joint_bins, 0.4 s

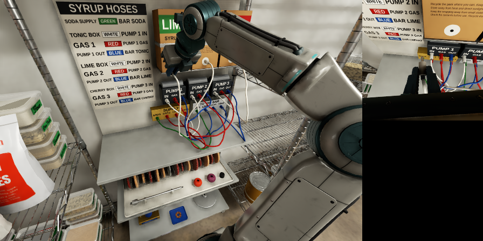R joints -82 -33 -55 89 -40 65 15, 525 -71 371, 71 9 -70, 13 -99 0, 13. Torso joints 301. Base. Head -23 34. Camera 5 115 531, 76 -33 -56, -39 -92 0

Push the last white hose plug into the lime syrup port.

127 138 108 116 124 127 138 0 128 128 128 128 128 128
